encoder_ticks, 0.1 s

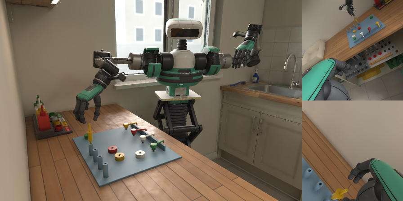R joints 124 80 -122 92 55 -71 72, 513 -568 164, 5 -8 -100, 59 -81 10, 39, tips 15 20 125, 24 74 125, 6 74 125, -10 40 66, -22 39 59. L joints 113 91 -70 129 127 -84 -15, 298 236 338, 0 0 -100, -46 89 0, 96, tips 15 12 123, 21 -106 124, 4 -106 125, -13 -107 122, -28 -104 102. Torso joints 300. Base. Camera 1295 -510 438, -94 23 -26, 24 97 0
3457,2963,655,3092,2669,1246,2868,39,15,20,125,24,74,125,6,74,125,-10,40,66,-22,39,59,3336,3084,1252,3514,3498,1091,1875,96,15,12,123,21,-106,124,4,-106,125,-13,-107,122,-28,-104,102,300,0,0,2048

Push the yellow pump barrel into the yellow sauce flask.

3440,2965,651,3093,2663,1264,2883,39,15,20,125,24,73,125,6,74,126,-10,40,65,-21,39,60,3336,3084,1252,3514,3498,1091,1876,96,15,12,123,21,-106,124,4,-106,125,-13,-107,122,-28,-104,102,300,0,0,2048
